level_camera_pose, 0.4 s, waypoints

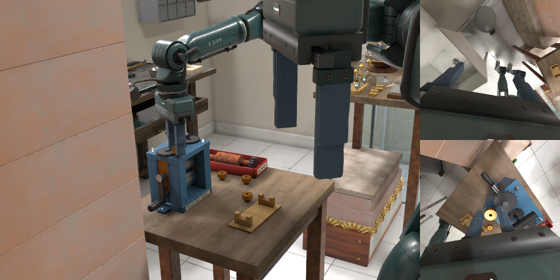R -93 398 1039, 0 100 0, -45 0 89, 33. L 74 147 399, 0 100 0, -12 0 99, 110. Base. Camera 561, -2 35 94, 100 4 0
R477599510500600500455500589033 L519537350500600500488500599110 B500500500

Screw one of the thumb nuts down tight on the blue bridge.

R477599510500600500455500589000
